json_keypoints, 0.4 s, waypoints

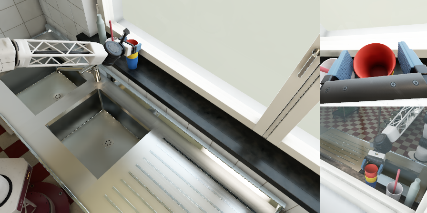R 824 608 422, 55 77 -31, 81 -58 0, 88. Camera 879 -452 1304, 7 58 -81, 100 -6 5
{"arm": {"points": [757.2, 515.6, 459.5, 779.7, 639.8, 422.5, 867.4, 577.0, 422.1]}}

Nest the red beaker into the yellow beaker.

{"arm": {"points": [745.0, 500.3, 479.5, 764.9, 625.5, 440.1, 857.4, 559.2, 440.4]}}
